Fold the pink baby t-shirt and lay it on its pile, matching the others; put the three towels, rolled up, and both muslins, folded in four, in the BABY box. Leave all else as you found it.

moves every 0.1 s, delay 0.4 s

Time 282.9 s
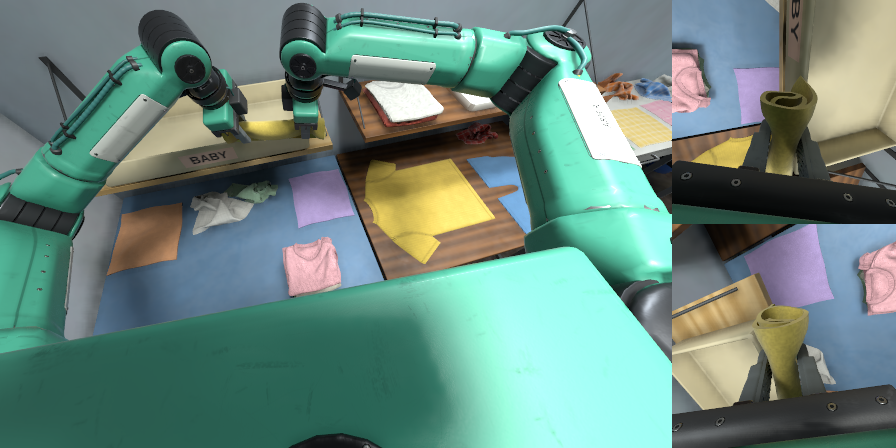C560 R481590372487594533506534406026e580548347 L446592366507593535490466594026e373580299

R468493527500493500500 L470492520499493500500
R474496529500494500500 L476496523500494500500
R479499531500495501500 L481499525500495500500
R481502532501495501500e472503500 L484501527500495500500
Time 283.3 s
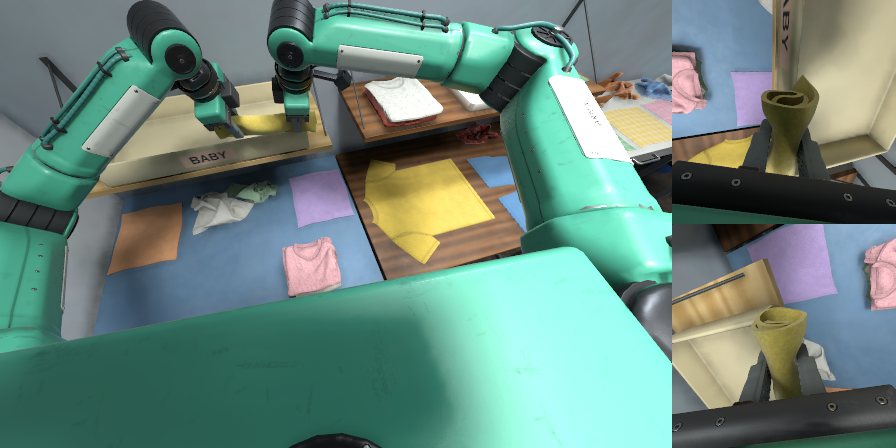C560 R474588376486594531510533406026e573547348 L440589369506594534486467593026e371578298

R483504533501495501500e473502499 L484503528501495500500
R484505532 L485505527501496501500
R486507530501498500500 L488507526
R489511527 L491511525501499500500
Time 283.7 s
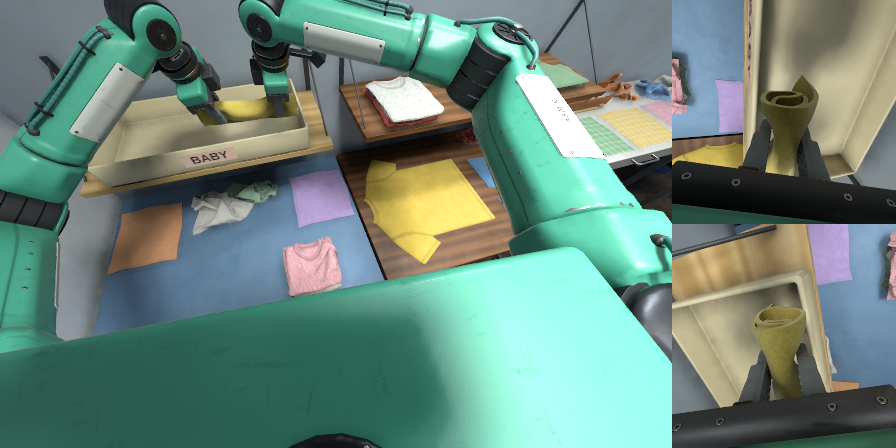C560 R462587389483594529519532407026e561547349 L429588380503594533478468592026e372575298

R492516525500499501500 L492516524500499500500
R494523523499500500500 L493523523
R495527521 L494526521500500500500
R497517512 L497517512
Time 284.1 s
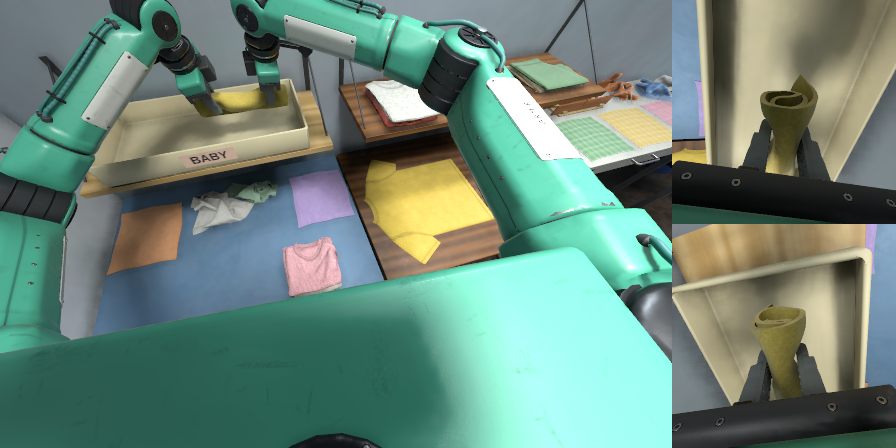C560 R455589404482594528524532408026e549548348 L423591392501594533473468591026e375574301

R500506503 L500505503500500500500
hold
hold
hold
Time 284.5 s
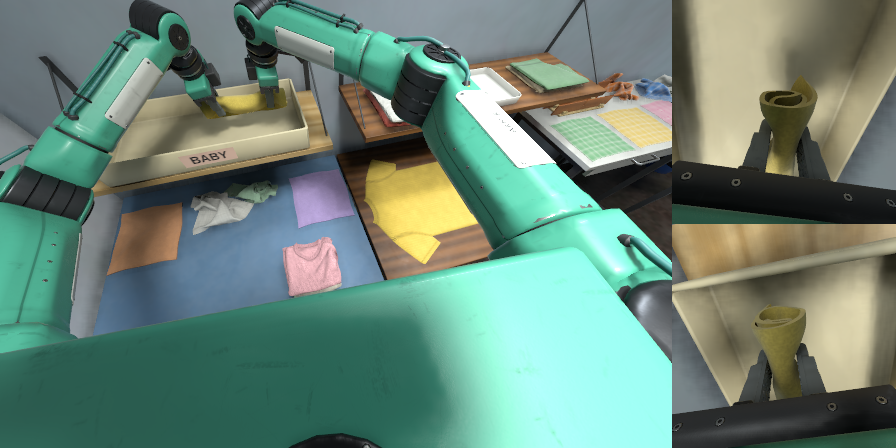C560 R451599414482595526525530408026e538553346 L419600403501595532472469591026e380576304

hold
L501500500
L502499500
hold
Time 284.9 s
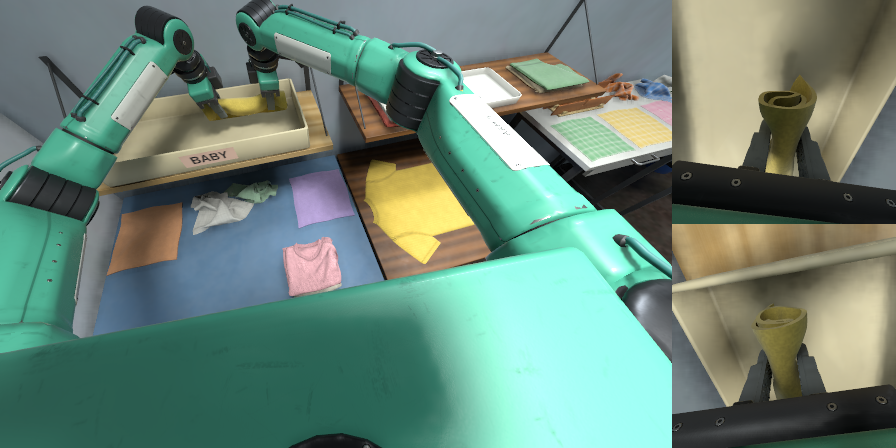C560 R451601415482595527524531408026e537554346 L418602404501595532472469591026e380576305

hold
hold
L501499499
R501501499 L501502500
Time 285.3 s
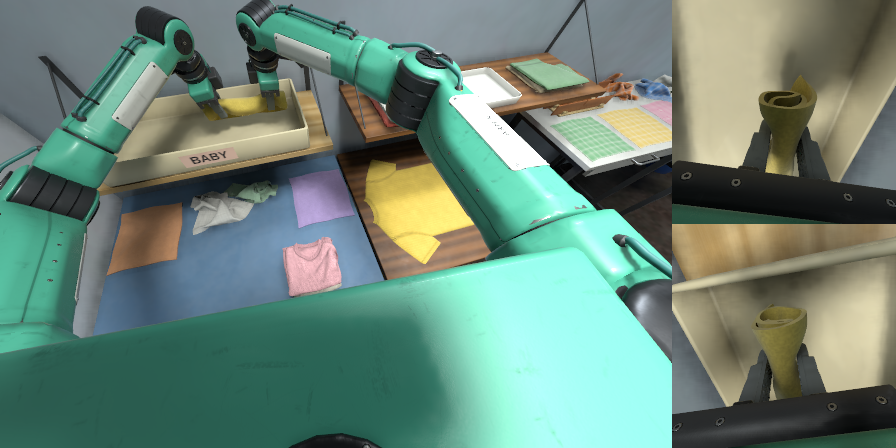C560 R451601415482595527524531408026e537554346 L418602404502595532472469591026e381576305

R501506500499500500500 L501507501499500500500
R501510502498500500500 L500509502
R500510504 L500509503499500500500
R499508505 L499508505
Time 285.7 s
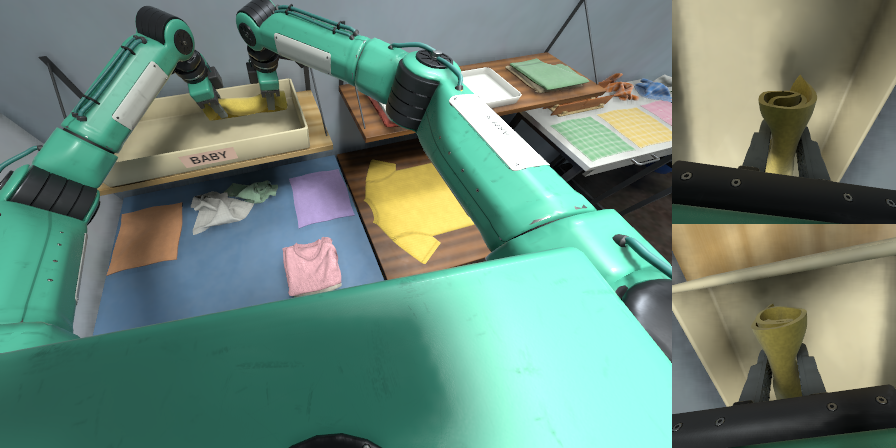C560 R451601416482595527524531408026e537554346 L418602404501595532472469591026e381576305

R498506507 L499506508
R499504509501500500500 L498505509501500500500
R498504510502500501500 L498504511
R498503511502500501500 L497503512502500501500
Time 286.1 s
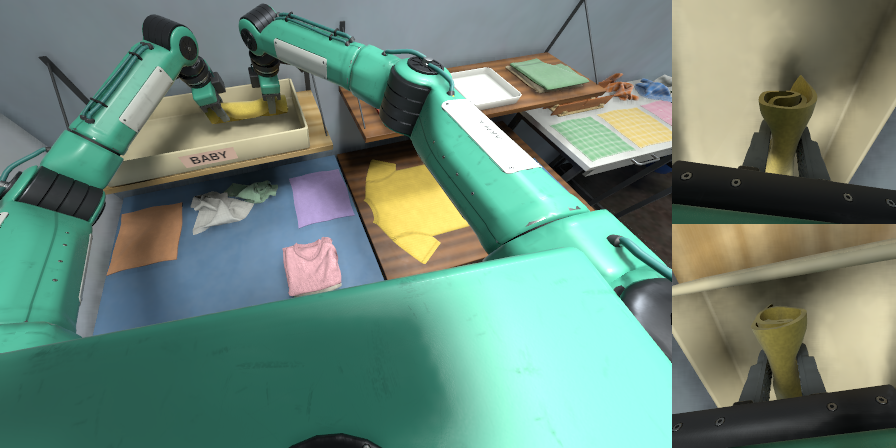C560 R450605417482595525524529407026e534556345 L418607406502595531472471592026e382577305

R498502511503500501500 L498502512503500501500
R498502511504500501500 L497502511504500501500
R499502511504500501500 L498501511504500501500
R499501506503500501500 L499500508503500501500
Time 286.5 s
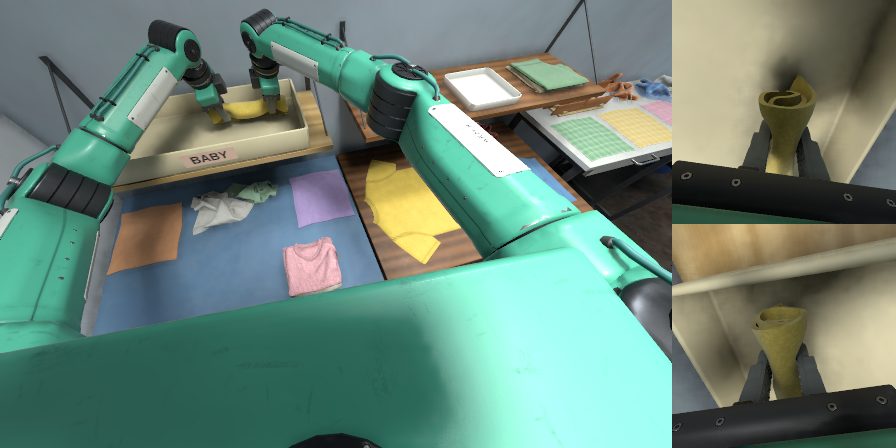C560 R449608422482595526524530408026e528557343 L417609411502595532472470591026e385578307

R501499501 L500499503
hold
R504498497
hold
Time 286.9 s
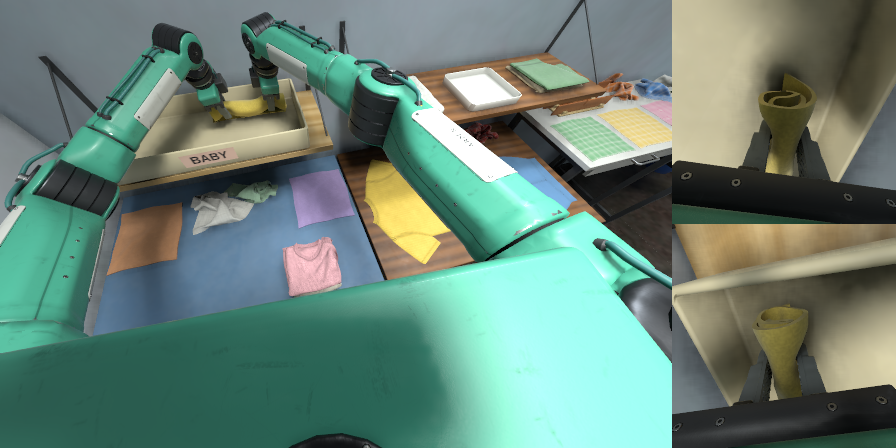C560 R447609428480593530524535409026e520558340 L415611416501593536473465590026e387577309

hold
hold
hold
L502498498
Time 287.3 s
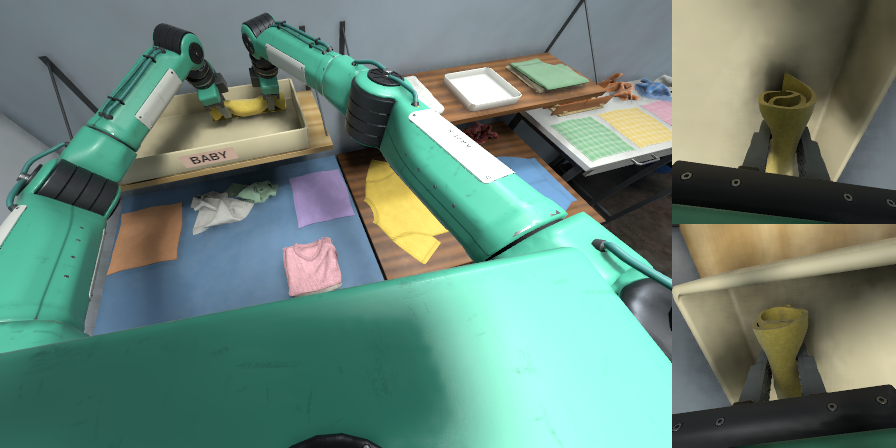C560 R447609429480593531524536410026e518558339 L415611417500593537473465589026e387577309

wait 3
R502503497501500500500 L501503500501500501500
R502507498502500501500 L501507500502500501500
L501505500
hold
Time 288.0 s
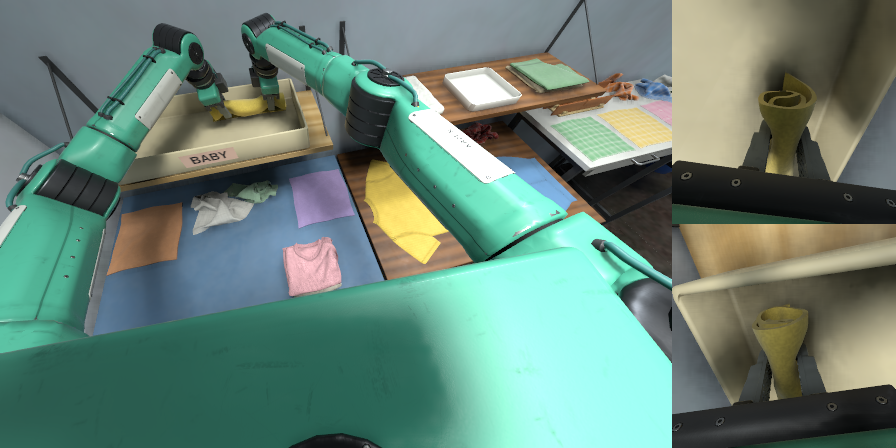C560 R447609429480593531524536410026e518558339 L415611417500593537473465589026e387577309

hold
hold
L501499498
R503499497
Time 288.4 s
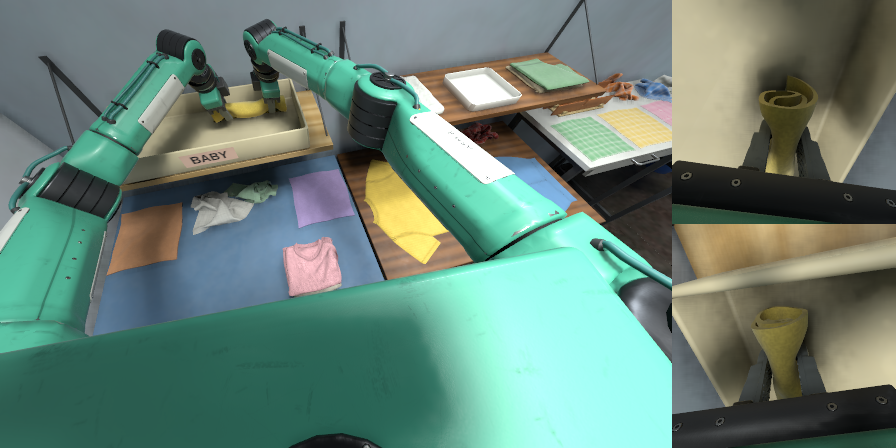C560 R447612429480592533524537410026e520559340 L415613417500592538473463589026e387579308

R503499496
R504499495
hold
hold
hold
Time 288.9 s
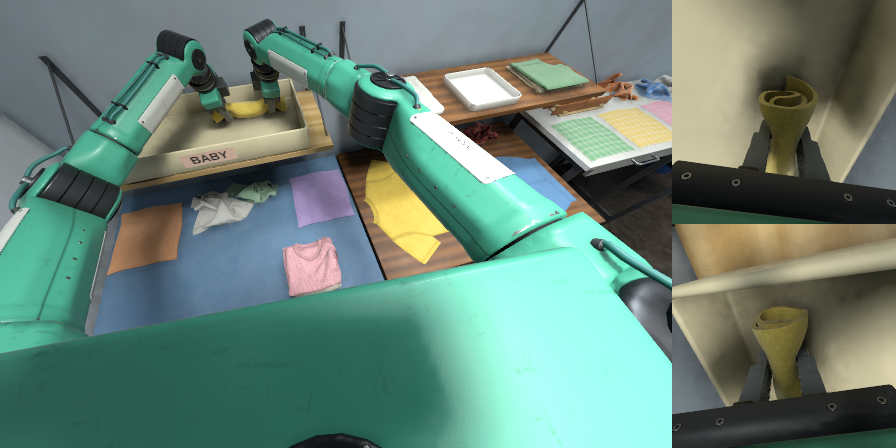C560 R447612429480592533524537410026e520559340 L415613417500592538473463589026e387579308

R503496496500500500540 L501497498500500500540
R503495496 L501495498
R503495497 L502494498
R503495496 L502494497
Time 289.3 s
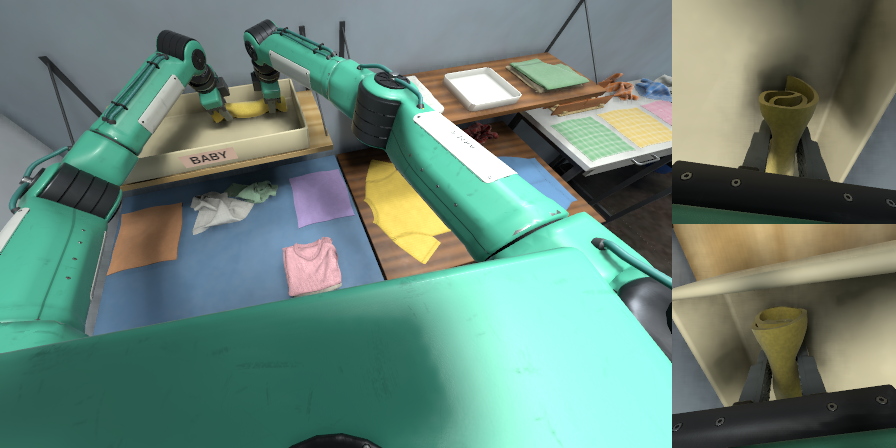C560 R447612429480592533524537410026e521560341 L415613417500592538473463589026e387579308

R503490494 L502490496
R504484493e506490502 L503484494
R505478490e508487505 L504477492
R506473489 L504474489
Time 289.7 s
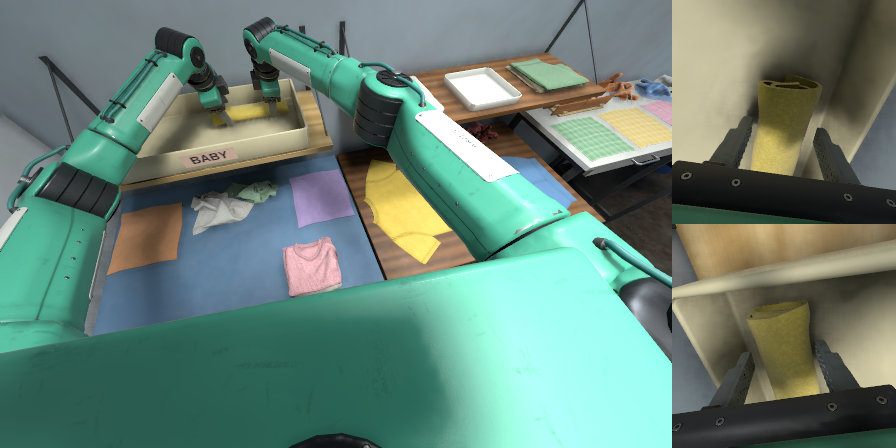C560 R447610428480592533524537410066e522559341 L415612417500592538473463589066e387578308

R505474486500500500500 L505474486e494489499
R506476483 L505477484
R507477479 L506476481
R508478479 L507478479
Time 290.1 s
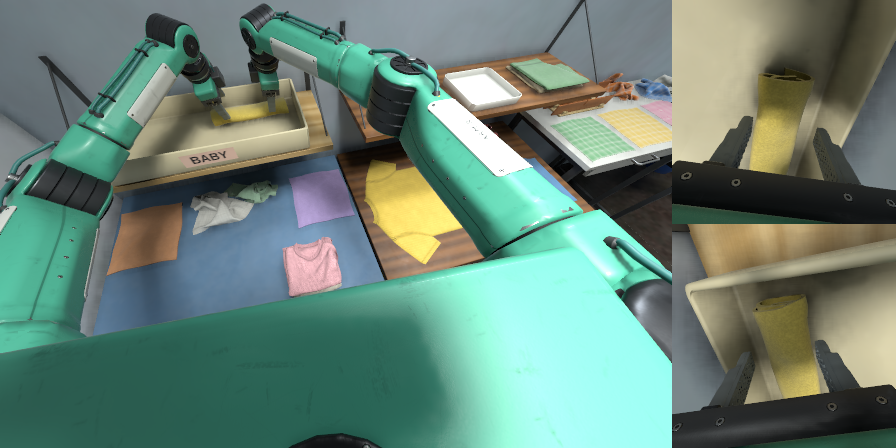C560 R448603425480592533524537410066e528555343 L416604414500592539473463589066e385576308

R506485486 L506486486500500500500
R503495494 L503495495
hold
hold
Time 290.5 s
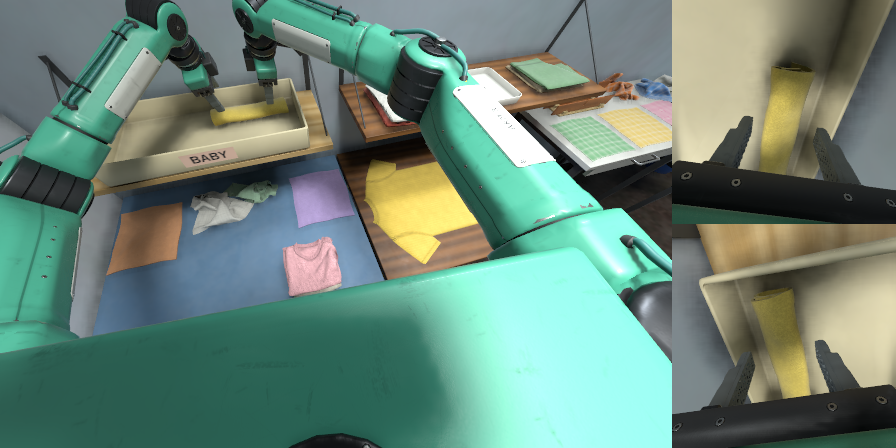C560 R450593418480592533524538410066e537550346 L417594407500592539473463589066e381572306

hold
hold
R501498498 L502497497
R501498499
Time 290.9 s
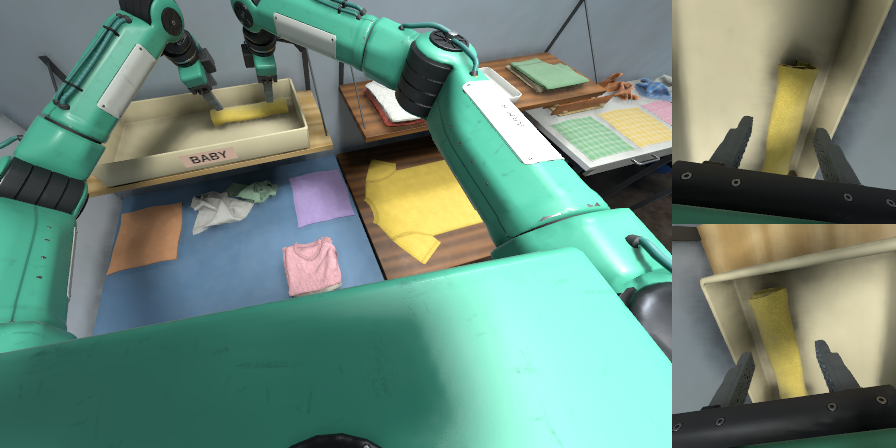C560 R451590416480592533524537410066e540549347 L418592405500592539473463589066e379572305

hold
hold
R501499499
hold
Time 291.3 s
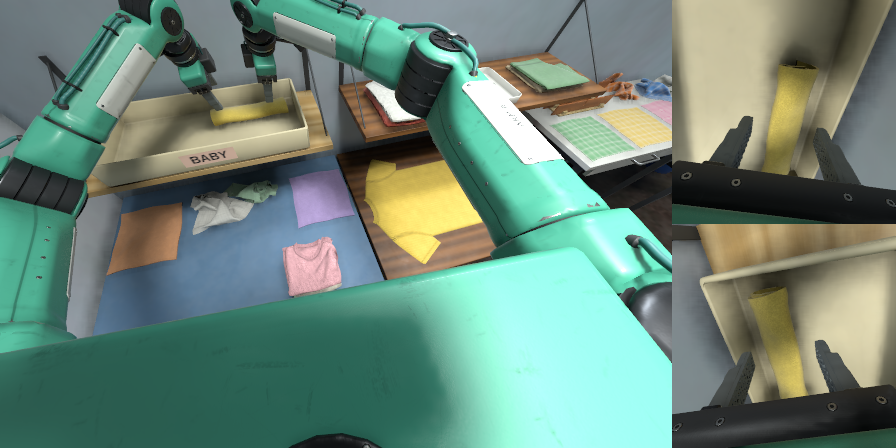C560 R450590416480592533524537410066e540549347 L418591405500592539473463589066e379572305

R505495488500500500492 L505495488500500500492
R512489469 L511489469
R518486456500500500491e537494505 L515486455
R521486453e534493504 L517486452
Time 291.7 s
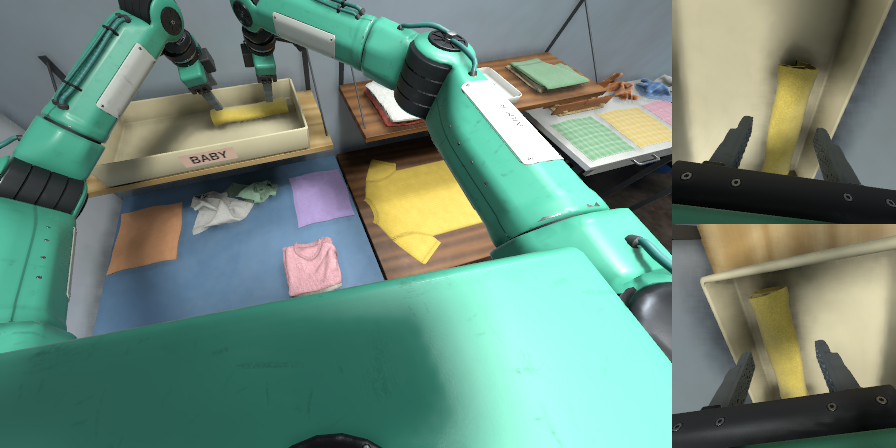C560 R450590416480592533524537410066e539548346 L418592405500592538473463589066e379572305

R521489455e531494502 L516490455
R520494460 L515495459
R520498463 L515498462
R521500463 L516500462499500500503
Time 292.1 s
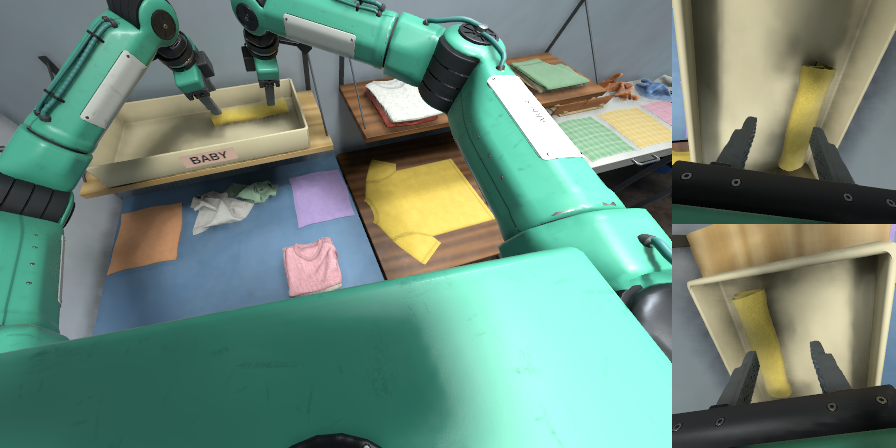C560 R455587403480592533524538410056e550547348 L422588391500592539473462589058e374573301

R523502463 L518502461e492500492
R524504463 L520504461500500500495e490492492
R525506465 L520505464e493494494
R526507469 L520507468e496493497
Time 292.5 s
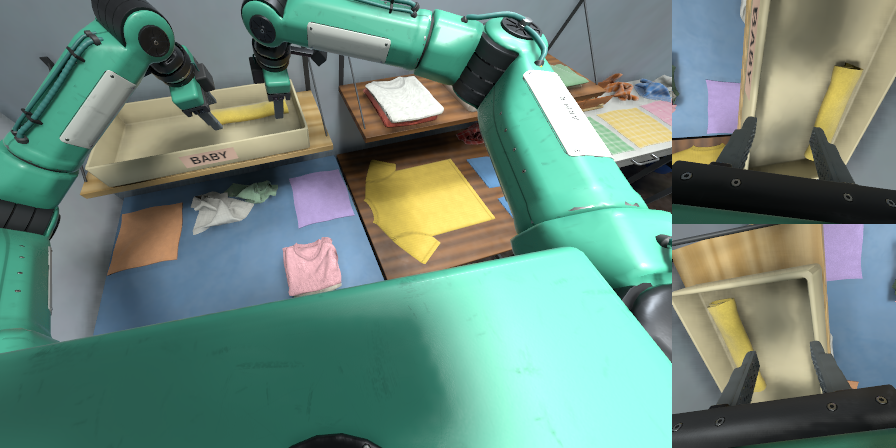C560 R463585386479592533524538411056e564545349 L429586374500592539473462589060e369575295

R525509475 L520510473e497492499
R524511481 L518510480
R523513488e522504495 L517513487
R523517494e520508495 L518517492
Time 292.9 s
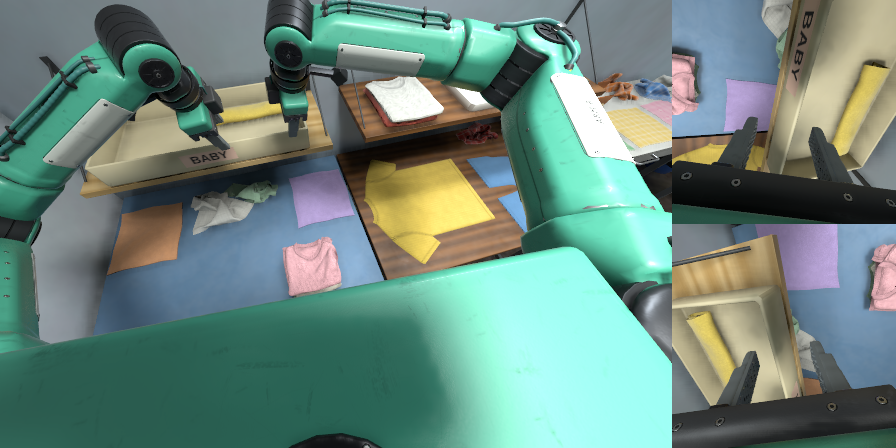C560 R473586371479592534524538411056e576546348 L436588359499592540473462588056e365574292

R524524497500501499500e520515495 L519524496
R525532498e523517494 L520532498499500501500
R526539500500500499500 L522540499
R527543502 L523543501500500501500
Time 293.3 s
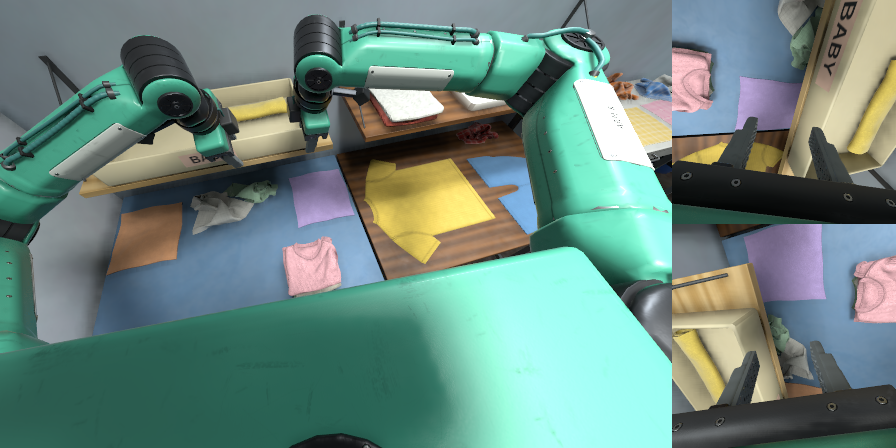C560 R483592365479592533524538410056e586548346 L444593351499592539473462588056e365573292

R527546501500500499500 L522546501500500501500
R525548501501500499500 L521547500
R522548502501500499500 L519548501500500501500
R518546502500500499500e510519492 L516547502
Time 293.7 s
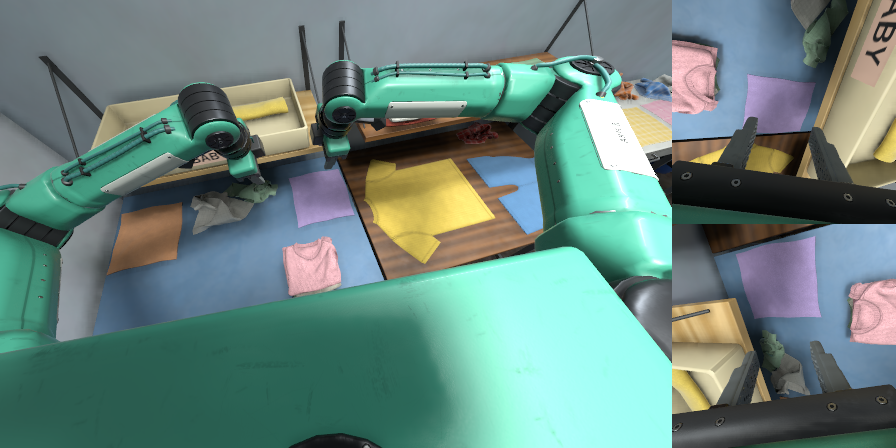C560 R494607365481592534524537410056e596555343 L453608351498592538473463589056e370580295

R515544502500500499500e507518493 L514544503500500501500
R513542503e504518494 L511542503
R511541503500501499500 L510541503e514524495
R509541504 L509541504499500500500
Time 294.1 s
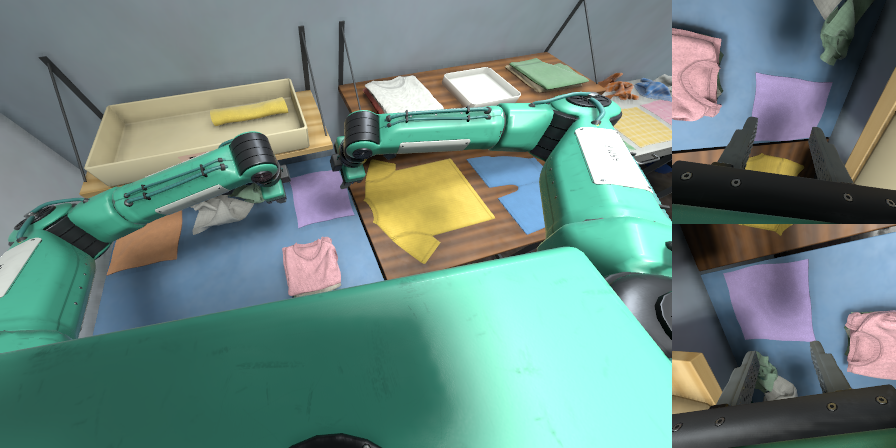C560 R504629366482592534524538411056e605566338 L461630352497593538474463589056e377591297

R507541504500500499500 L508542505
R507542505499500499500 L506542506499499500500
R505541506499500499500 L505542506499500500500
R503540507499500499500 L503541506498500500500
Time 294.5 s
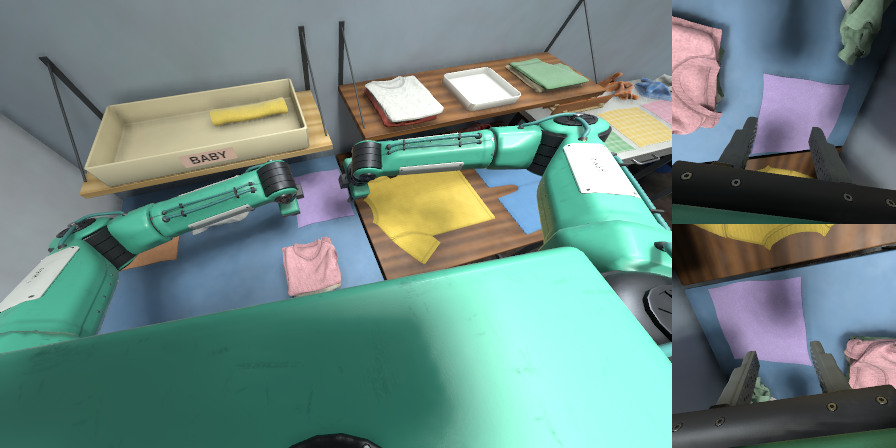C560 R510648368484593534524537410056e608574335 L466649353496593537474463589056e383601295

R501541509497500499500 L501541509497500499500
R499540513495500499500e481514504 L499540514496500498500
R496540519493500498500 L496540519494500498500
R494539524491500497500 L493539524491501497500
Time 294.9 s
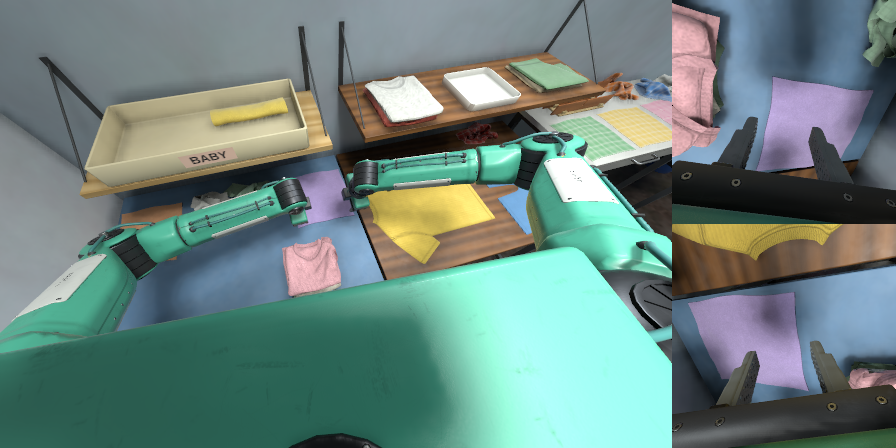C560 R513667371486594532525535410056e606582333 L469668356495594535474465590056e389609294

R494530520493500498500 L494530521492501497500
R497513509497500499500 L497512510
L499500500
hold
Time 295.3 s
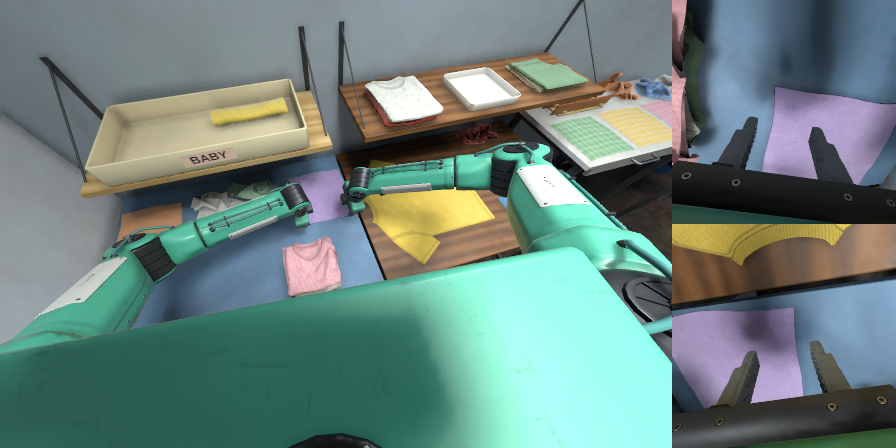C560 R512685379488596523526526407056e598590335 L468687364497596527473474593056e395614294

hold
L500499500
hold
R498500501 L499500501
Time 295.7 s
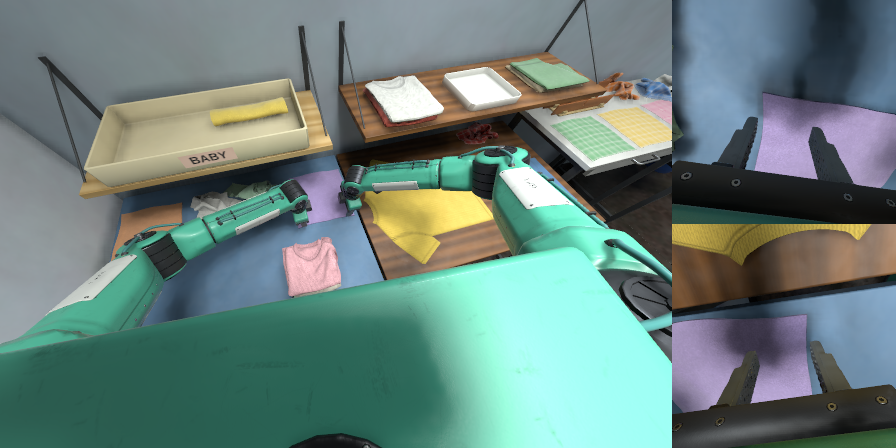C560 R511691382489598518526521406056e590593336 L467693368500598521473479594056e400615296

R498500501 L498500501
hold
hold
R499504504496500499500 L499504505495500499500
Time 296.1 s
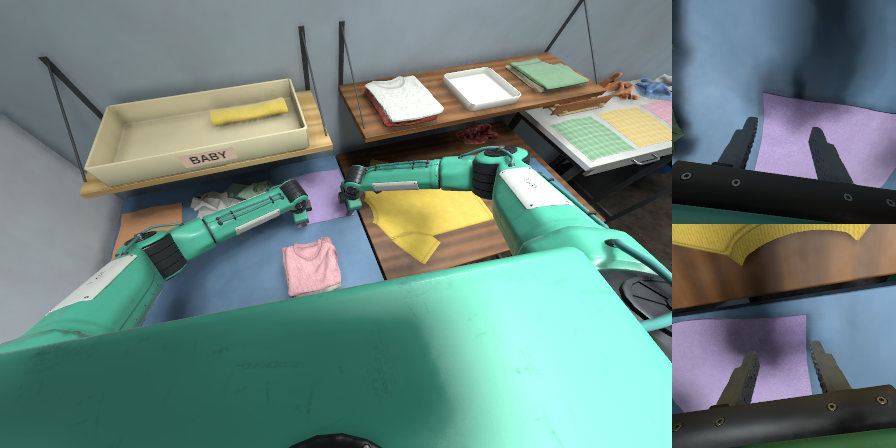C560 R511691383489598519526521406056e590593336 L467693368500598522473479594056e400615296

R498510509492499498500 L498509510491500498500
R497511510491499497500 L498511510491500497500
R498510507492500497500 L498511507492500498500
R498509503493500498500 L498509504494500498500
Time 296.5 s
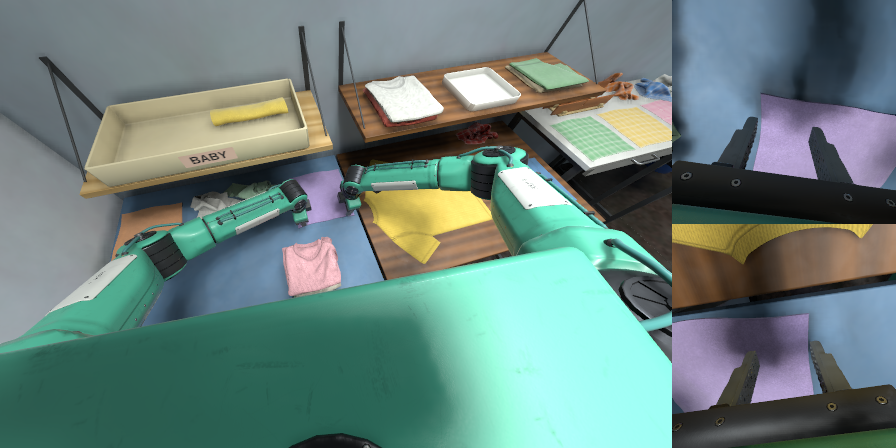C560 R510692383490598518526520406056e590593336 L467693369500598521473480594056e400615296

R499508501495500499500 L499507501495500498500
R499507500496500499500 L499508499496500499500
R500506500497500499500 L500507499497500499500
R500504500 L500504500
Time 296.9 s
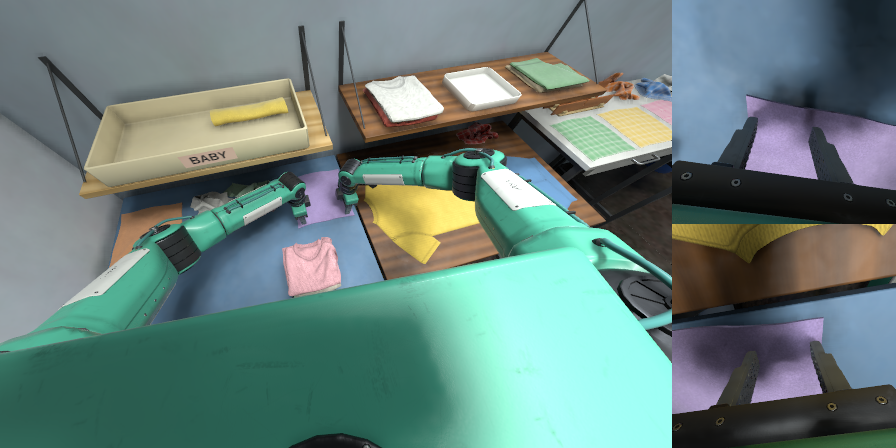C560 R510697387493600505527506404056e581596337 L466698373503600507473494596056e408615299

R500502499
L500502499500500500500
hold
R500502499500500500495 L500501499500500500495
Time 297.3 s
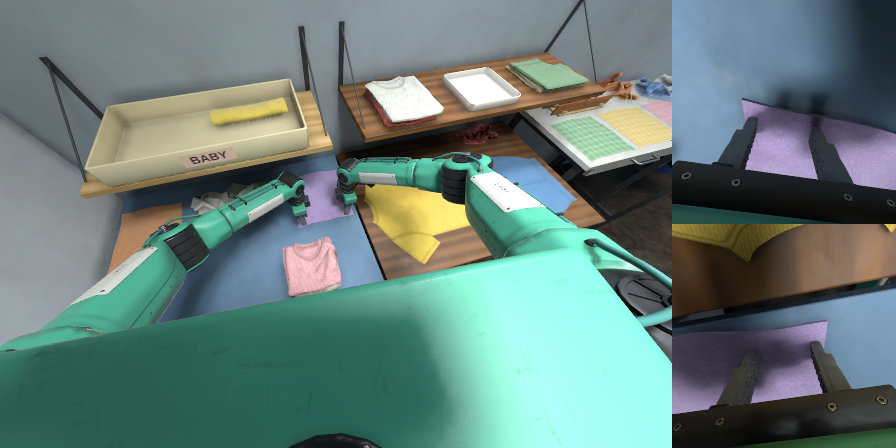C560 R509700388494600499527500404056e575599337 L466701374505600502472500596056e412615301

R501502497 L500501498
R502503495500500500495 L501502496500500500495
R502503494e499499501 L501502494e499499500
R503502493499500499495e498499501 L501502493500500500495
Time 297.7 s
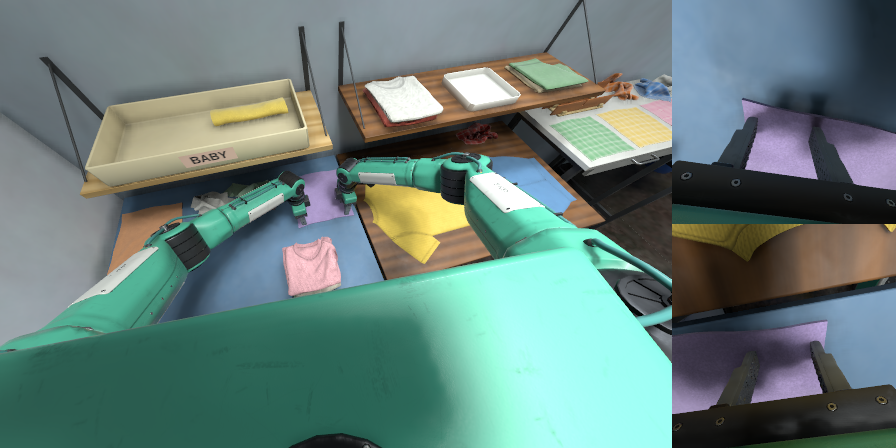C560 R509700388495600499527500404056e575599338 L466701374505600501472500596053e412615301

R503502493 L501502493
R502503493500500500495 L501502493500500500495
R503503493 L501502493
R503502493500500500495 L500502494500500500495
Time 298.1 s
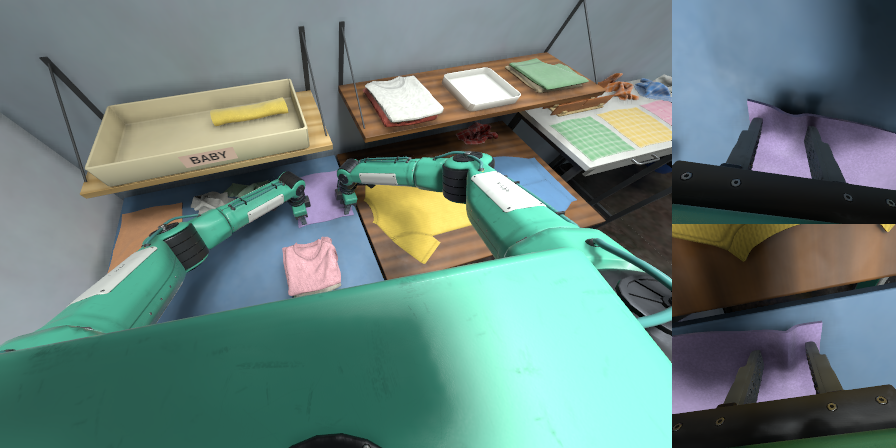C560 R509700387495600499527501404041e576598338 L466701373505600501473500596041e411615301

R502502493 L501502493
R502503494499500499495 L501502494500500500495
R502502495 L500502495
R501502496500500500495 L500502497500500500495
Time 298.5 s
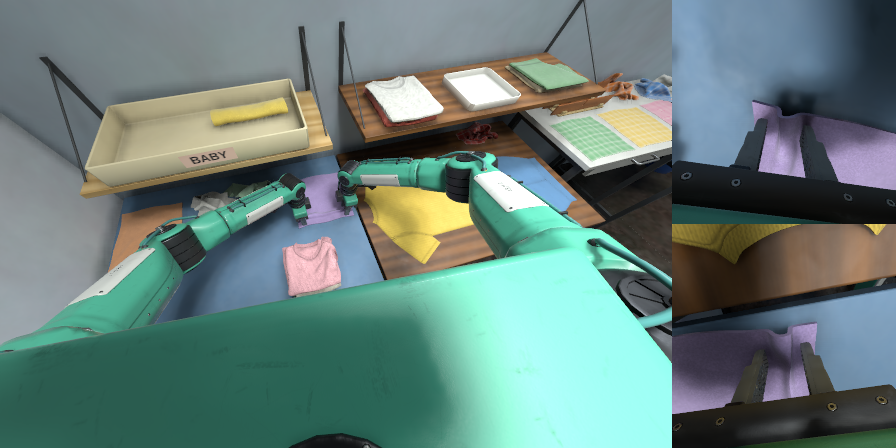C560 R510700385495600499527501404031e577598338 L467701371505600502472500596031e410615300

hold
R501503498500500500495 L500502498499500500495
hold
R501502498500500500495 L500502498500500500495
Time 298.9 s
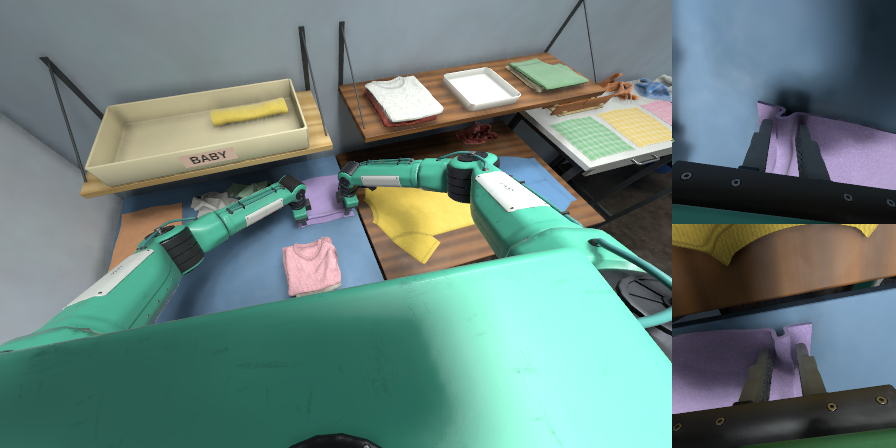C560 R510700384495600499527500404021e578598337 L467701370505600502473500596021e409616300

hold
R501503498499500500496 L499502498500500500496
hold
L500502498500500500497
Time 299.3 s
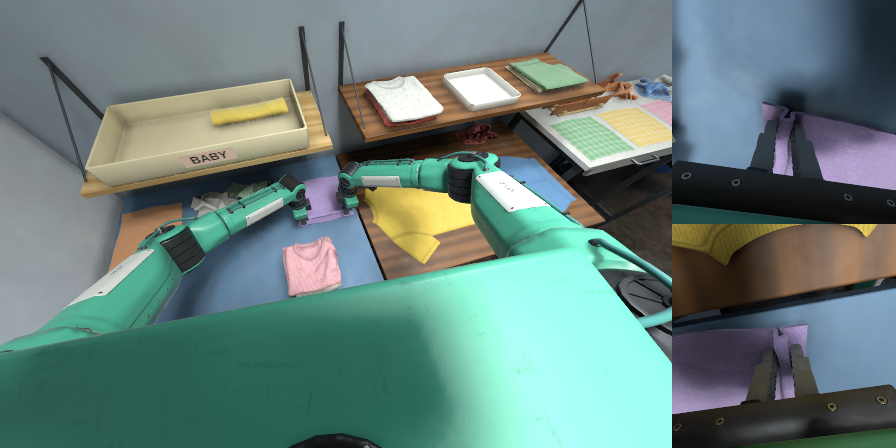C560 R510700384495600499527501404013e578598337 L467701370505600501473500596013e409616300

R502502498501500500500 L500501498501500501500
R503499494505500501497 L500498494504500502497
R504494490509500502497 L501494489508500503497
R504487488510501503497 L502487487511499503497
